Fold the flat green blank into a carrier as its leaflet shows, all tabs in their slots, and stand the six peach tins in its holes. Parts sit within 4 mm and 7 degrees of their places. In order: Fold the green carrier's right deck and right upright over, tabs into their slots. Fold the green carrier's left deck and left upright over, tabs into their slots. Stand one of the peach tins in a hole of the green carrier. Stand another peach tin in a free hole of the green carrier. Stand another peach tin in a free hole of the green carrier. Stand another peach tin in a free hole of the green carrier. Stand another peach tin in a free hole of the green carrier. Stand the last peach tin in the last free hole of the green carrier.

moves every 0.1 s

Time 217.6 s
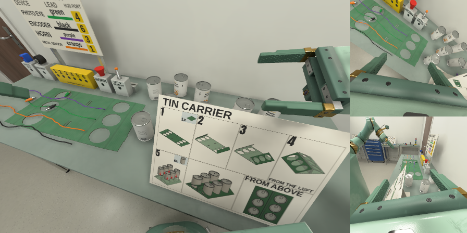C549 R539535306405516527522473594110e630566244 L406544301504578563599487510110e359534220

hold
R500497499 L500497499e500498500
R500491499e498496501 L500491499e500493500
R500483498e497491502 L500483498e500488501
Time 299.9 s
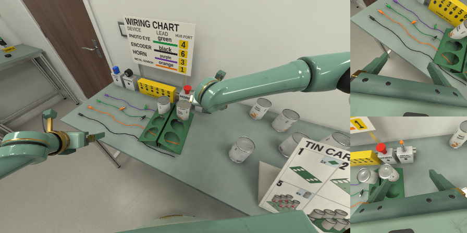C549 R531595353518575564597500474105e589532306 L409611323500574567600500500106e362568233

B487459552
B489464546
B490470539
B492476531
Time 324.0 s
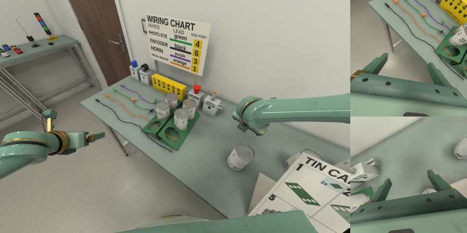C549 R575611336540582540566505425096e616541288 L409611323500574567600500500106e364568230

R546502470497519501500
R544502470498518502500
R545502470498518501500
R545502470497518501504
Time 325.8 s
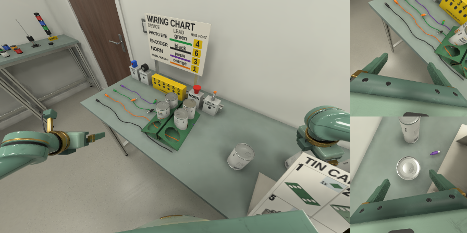C549 R625615304548587501503500400102e635542245 L409611323500574567600500500106e364568230

R516521500
R516524500
R514524500
R513523500500499500497
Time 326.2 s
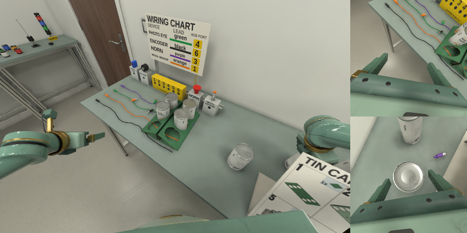C549 R632625304549587501503500400100e635543247 L409611323500574567600500500106e364568230

R510517500
R506511500
R503505500
hold
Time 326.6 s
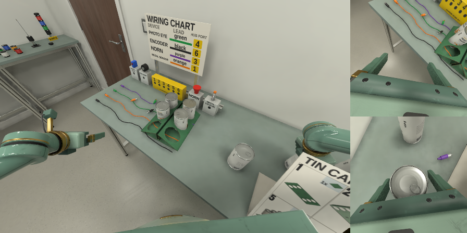C549 R635631304549587501504500400097e634543248 L409611323500574567600500500106e364568230

R500500499
R500500499500500500493
hold
R500499500500500500460
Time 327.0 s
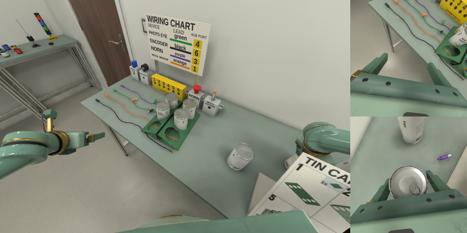C549 R635631304549587501504500400090e634543248 L409611323500574567600500500106e364568230

R500499500500500500460
R500499500500500500490
R500499500500500500490
R500499500501500500490
hold
R499497500
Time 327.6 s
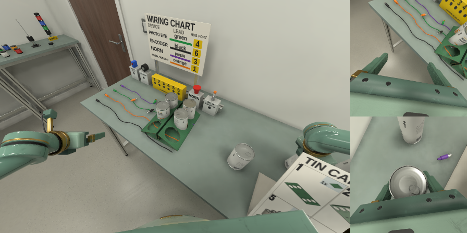C549 R635631304549587502504500400074e634543248 L409611323500574567600500500106e364568230

R499485500
R498471501
R493462505500499500500
R486459512500496500500
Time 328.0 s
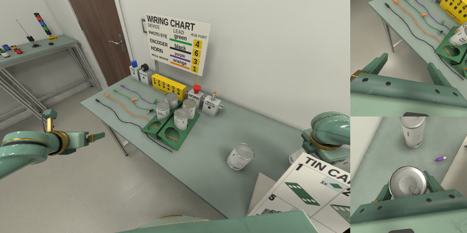C549 R633618305548588503505500400074e635542244 L409611323500574567600500500106e364568230

R476470521500491500500
R468483529500486499500
R462492533500483499500
R460497533500483500500e493498538
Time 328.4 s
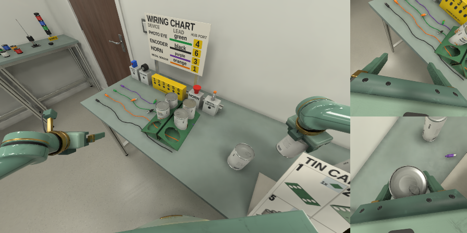C549 R618612318547587512526500404074e634542253 L409611323500574567600501500106e364568230

R459498533500483500500e489495540
R458498533500483500500
R457498530500483501500
R455498526501483501500
